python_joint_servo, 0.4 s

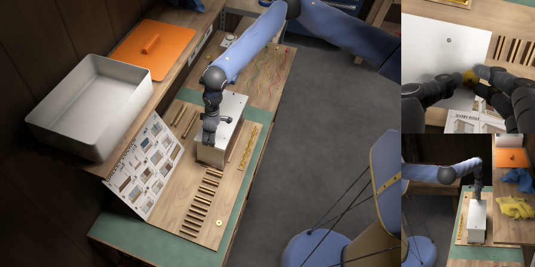R joints 100 33 -111 97 -73 6 67, 796 -171 234, 0 0 -100, 5 100 0, 14, tips 0 -19 176, 15 18 178, -15 18 177. Torso joints 901. Base. Camera 660 635 1332, 14 -59 -79, -98 -21 -1
arm.servo_j([1.738, 0.568, -1.940, 1.699, -1.275, 0.097, 1.168])
arm.gripper.move(0.014)
arm.move_thumb(0.000, -0.019, 0.176)
arm.move_index(0.015, 0.018, 0.178)
arm.move_middle(-0.015, 0.018, 0.177)
torso.move(0.901)
base.move(0.000, 0.000, 0.000)

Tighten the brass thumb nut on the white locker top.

arm.servo_j([1.687, 0.578, -1.862, 1.692, -1.334, 0.063, 1.954])
arm.gripper.move(0.000)
arm.move_thumb(0.000, -0.002, 0.169)
arm.move_index(0.015, 0.006, 0.173)
arm.move_middle(-0.015, 0.007, 0.173)
torso.move(0.902)
